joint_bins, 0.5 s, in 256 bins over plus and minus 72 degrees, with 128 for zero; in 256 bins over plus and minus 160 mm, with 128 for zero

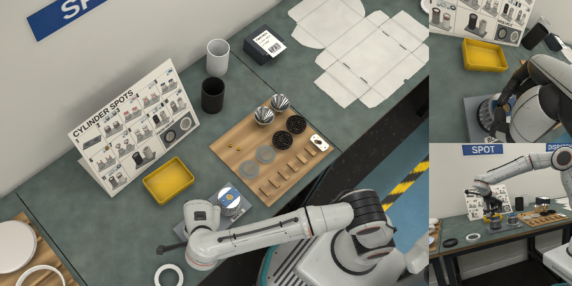R joints -52 17 90 -67 97 79, 506 351 88, 1 1 -100, 68 -73 0, 0, tips 24 52 154, 26 80 156, 10 64 89, -15 61 79, -31 59 72. Torso joints 325. Base. Camera 214 678 1566, 26 -36 -89, -76 -65 4

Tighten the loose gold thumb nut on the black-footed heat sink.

131 148 99 116 177 137 0 128 127 129 128 129 129 128 128 128 128 128 128 128 128 128 128 128 128 128
